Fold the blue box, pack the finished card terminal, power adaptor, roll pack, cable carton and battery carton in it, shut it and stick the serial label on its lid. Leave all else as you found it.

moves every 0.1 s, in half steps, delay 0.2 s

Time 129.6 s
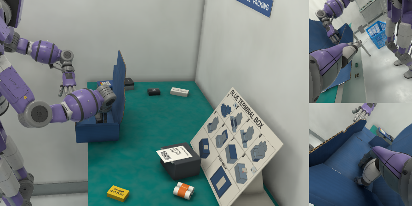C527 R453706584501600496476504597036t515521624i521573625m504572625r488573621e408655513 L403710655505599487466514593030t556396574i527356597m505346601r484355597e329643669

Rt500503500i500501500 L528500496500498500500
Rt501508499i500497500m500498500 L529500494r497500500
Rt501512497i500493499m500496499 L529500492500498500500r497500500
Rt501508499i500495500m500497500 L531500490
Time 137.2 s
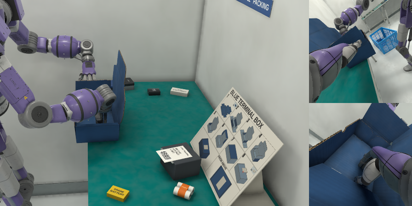C527 R453706585501600497476504597033t515523624i521571625m504571625r488573621e409656513 L428690651506598480474520595030t556396574i527358599m504345601r482355598e352642672

L514460486506504503500m501498498
L512470482508504503500m501499499
L509484477508502501500m500499498
L509494473506502501500
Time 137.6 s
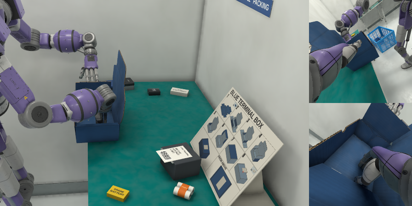C527 R453706585501600496476504597033t515523624i521571625m504571625r488573621e409656513 L431682649503599487477514596029t556396574i526359600m505345601r482355598e355640674

L508502471506500503500m500499498
L510510466506500503500
L511516464506500501500
L509512477
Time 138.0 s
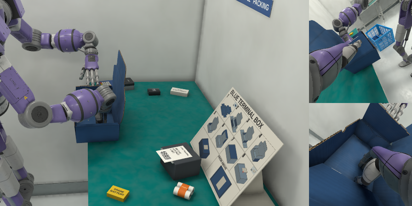C527 R453706585501600496476504597033t515523624i521571625m504571625r488573621e409656513 L432682643502600492477509597028t556396574i526359600m505348604r482355598e357641672

L505504491502500500500m499497495
Lm499496494
Lm498496493
Li500501500m499496496
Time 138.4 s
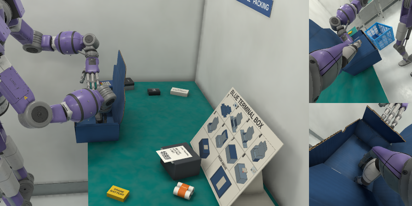C527 R453706585501600496476504597033t515523624i521570625m504571625r488573621e409656513 L433683640502600493477507597027t556396574i526359600m505349605r482355598e358642671

Lt513509504i499500500m499500500
Lt529537517i497505503m499505502r501502501
Lt523571533i496504502m499515507r503506504
Lt490597538i496508504m499519505r504508504
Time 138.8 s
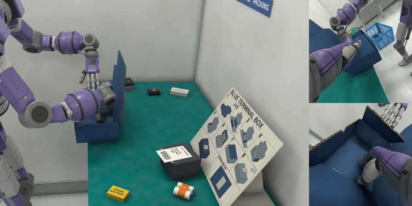C527 R453706585501600497476504597033t515523624i521571625m504571625r488573621e409656513 L433683640502600493477507597036t568406579i525361603m505348604r483356598e358642671

Lt444603521i498506503m500517502r504508504
Lt438575503
Lt456542491m500505499r501505502
Lt480517490
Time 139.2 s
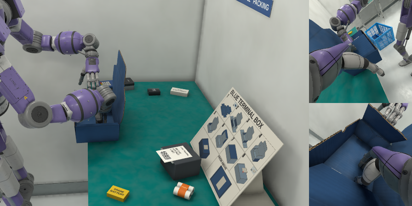C527 R453706585501600497476504597033t515523624i521571625m504571625r488573621e409656513 L433683640502600493477507597096t528526614i522370607m504369608r487366603e358642671

Lt492506494
Lt497499501i500504503m500502502r500504503
L507492491496500499500t498489509i500509508m500507507r500509507
L514484480490500497500t499487509i500513510m500510509r500513510
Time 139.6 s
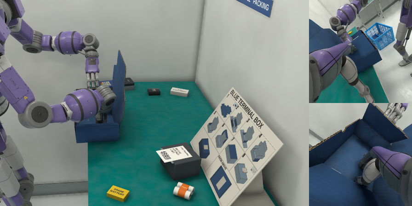C527 R453706585501600497476504597033t515523624i521571625m504571625r488573621e409656513 L433683640502600493477507597096t516536608i522370607m504371608r487369605e358642671

L514486472486500498500t499488507i499513509m500510509r500513509
L510494468486500498500i499513508m500511508r500512508
L508500471483500496500i500512507m500510507r500512507
L508504471481500494500t500498501i500511506m500509506r500511505
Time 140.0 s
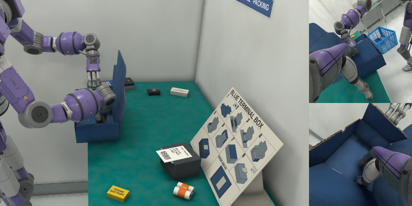C527 R453706585501600497476504597033t515523624i521571625m504571625r488573621e409656513 L435681634504599483478517596096t515522618i521386619m504386620r488384616e359644669

L509510473483500496500t500497501i500511504m500509503r500511503
L509514473483500496500t500495503i500510502m500508501r500510501
L507516475483500496500t500492504i500509501m500511500r500512501
L505516477488500498500t500492504i500511500m500512500r500513500
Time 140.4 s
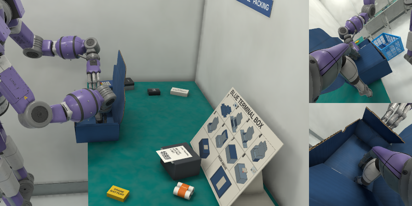C527 R453706585501600496476504597033t515523624i521571625m504571625r488573621e409656513 L437682628507595470479531593096t515518620i521400625m504402625r488398621e360648665

L503516479490500497500t500489503i500511500m500511500r500513500
L502518486492500497500t500490502i500510500m500505500r500505500
L501518494t500491501i500504500m500504500r500505500
L502520498t500489500i500503500r500502500
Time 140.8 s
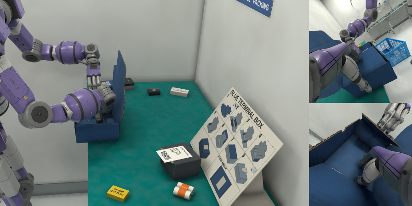C527 R453706585501600497476504597033t515523624i521571625m504572625r488573621e409656513 L438685623510591461479541589076t515505624i521414626m504413625r488413622e359651662

L502520498504500501500t500488500
L502518500508500503500t500499500i500501500m500501500
L502516498515500504500t500491501i500507500m500506500
L501514496519500506500t501481499i500513499m500509499
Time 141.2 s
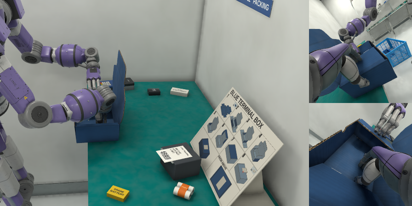C527 R453706585501600497476504597033t515523624i521571625m504572625r488573621e409656513 L438689622509592463479538590066t515495624i521415625m504413625r488415621e360651661

L501510496515500504500t502471497i500517498m500512499
Lt501477496i500513498m500507499
Lt499512500i500491500m500495501
Lt499518500i500486501
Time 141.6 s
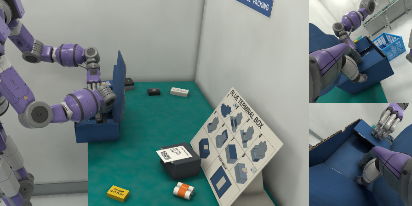C527 R453706585501600497476504597033t515523624i521570625m504571625r488573621e409656513 L438691622506596472478529593036t516476624i521427624m504424624r488415621e360651661

Lt499520500i500484501m500493501
Lt500507500i500494500
Lt500499500i500501500m500498500
Lt500497500i500501500m500500501r500501500
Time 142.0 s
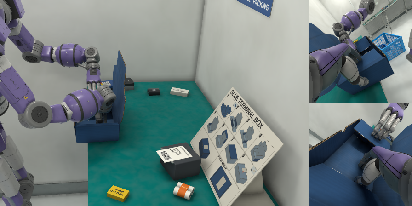C527 R453706585501600497476504597033t515523624i521571625m504571625r488573621e409656513 L438691622507596472478529593065t515494624i521412625m504416625r488415621e360651661

L502506498504500501500t500492500i500506500m500506500r500507500
L502510498510500503500t500489500i500510500m500510500r500510500
L501512496512500502500t500494500i500512500m500505500r500505500
L500514498515500504500t500496500i500505500m500505500r500505500
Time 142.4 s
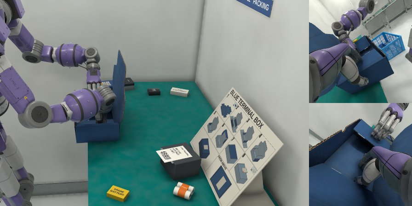C527 R453706585501600497476504597033t515523624i521571625m504571625r488573621e409656513 L438691622506597475478526594054t515487624i521418625m504419625r488420622e361651661

L500516498515500504500t500497500i500503500m500499500
L500514498514500502500i501500500
L500514498512500502500i500503500m500501500r500504500
L502516500510500503500t501496500i500504500m500503500
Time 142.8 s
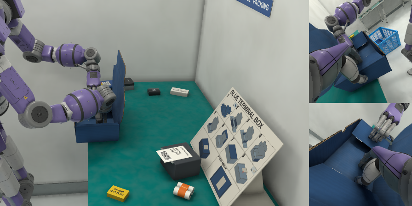C527 R453706585501600497476504597033t515523624i521571625m504572625r488573621e409656513 L438694622504599486478514596044t515482624i521424625m504421625r488425622e362650662

L502518500511500505500t501495500i500505500m500504500r500504500
L502518498513500504500
Lt500502500i500499500m500502500r500497500
L500506500504500499500i500497500
